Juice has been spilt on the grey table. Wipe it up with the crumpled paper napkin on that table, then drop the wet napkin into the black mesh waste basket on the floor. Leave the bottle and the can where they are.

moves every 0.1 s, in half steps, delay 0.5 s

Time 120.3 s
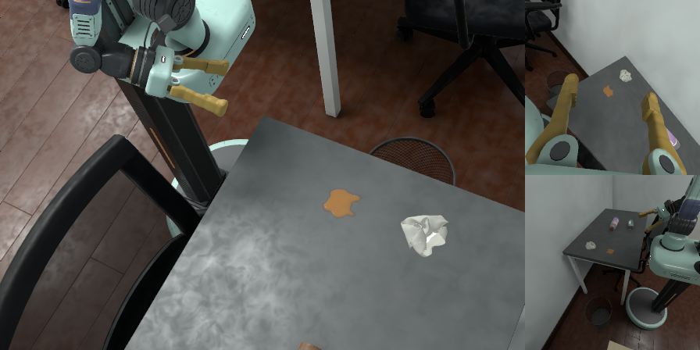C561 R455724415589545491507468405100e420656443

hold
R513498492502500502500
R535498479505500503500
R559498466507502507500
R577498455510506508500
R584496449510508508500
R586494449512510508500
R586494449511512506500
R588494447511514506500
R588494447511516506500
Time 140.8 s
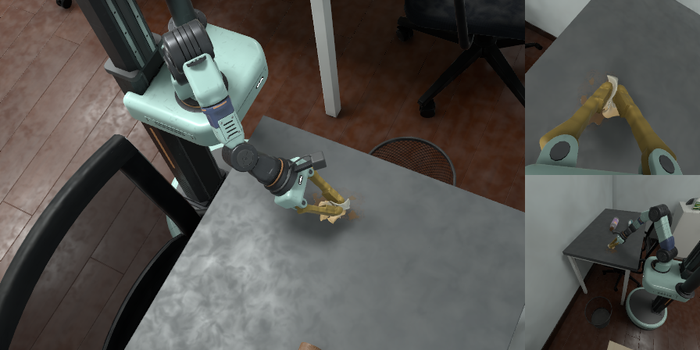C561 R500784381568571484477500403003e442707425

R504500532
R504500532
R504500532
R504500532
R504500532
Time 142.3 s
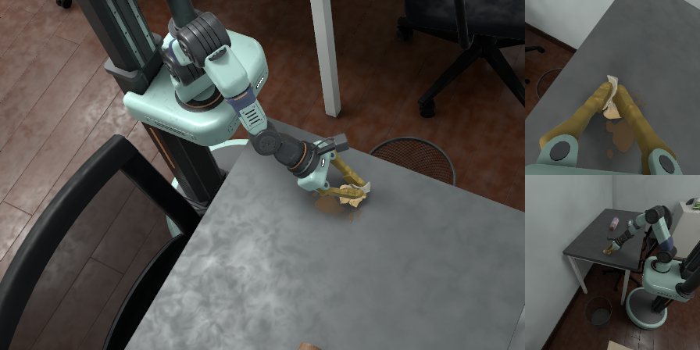C561 R508788392569571484477500403003e448707428

R480500471
R482500471
R483500477
R489502498
R496500521
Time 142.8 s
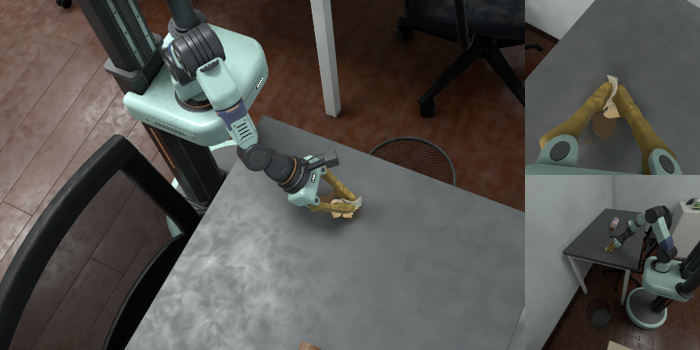C561 R503788384569571484477500403003e446709424

R498500533
R501500536
R500500535
R498500533
R498500535
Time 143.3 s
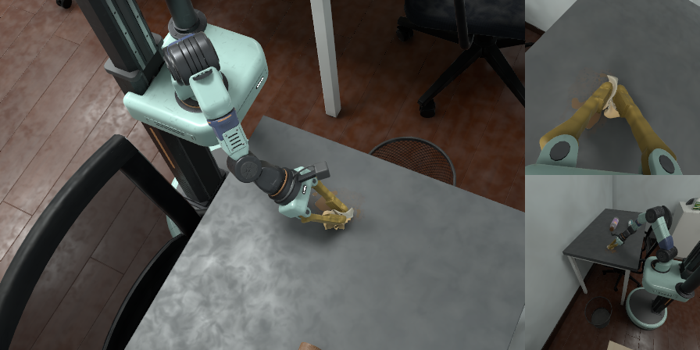C561 R499789380569571484477500403003e444710421

R498502535
R500502535
R500500531
R492500510
R485502485
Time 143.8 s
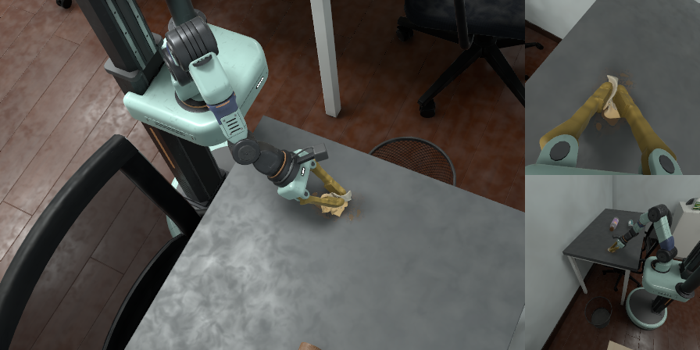C561 R499788390569571483477500403003e443706426

R481502473
R480500471
R482500471
R482500471
R482500471
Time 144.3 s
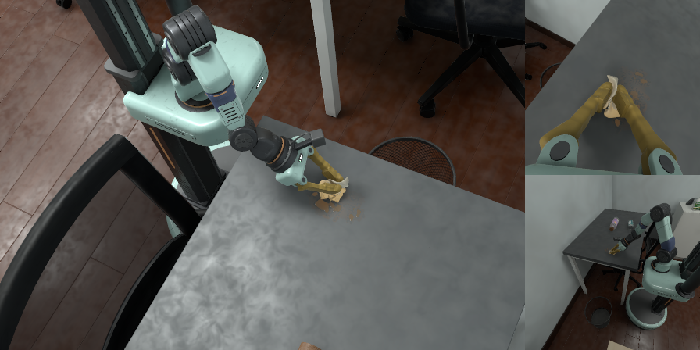C561 R497788395569571484477500403003e443704430

R482500471
R483500473
R483500475
R489500484
hold
